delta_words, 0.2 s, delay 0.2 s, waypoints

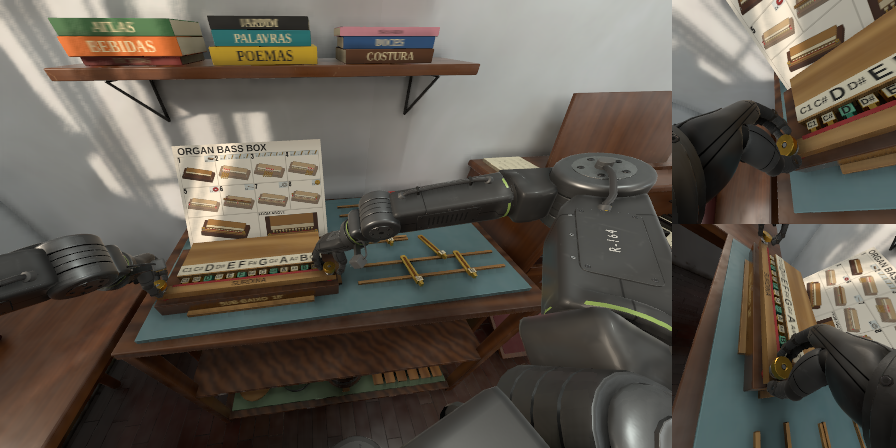R -13 424 341, 2 100 -2, -90 3 43, 33, tips 12 17 104, 20 63 105, 6 63 105, -8 34 49, -18 34 44. L -388 421 289, 0 100 -2, 44 -2 -90, 31, tips 14 -18 104, 20 -62 105, 5 -62 105, -8 -35 47, -18 -35 43. Base. Head -24 40. Camera 519, 0 64 76, 100 0 0

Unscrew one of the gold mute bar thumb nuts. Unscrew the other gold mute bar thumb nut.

R left 2 up 2 away 2 tipaway 1 cw 31 tipleft 1t500500500i500500500r500500505l501499504 L left 2 up 1 tipaway 1 cw 30 tipright 1 open 1t499502500i500500500m500501500r500500502l500501501 B500500500 E501500
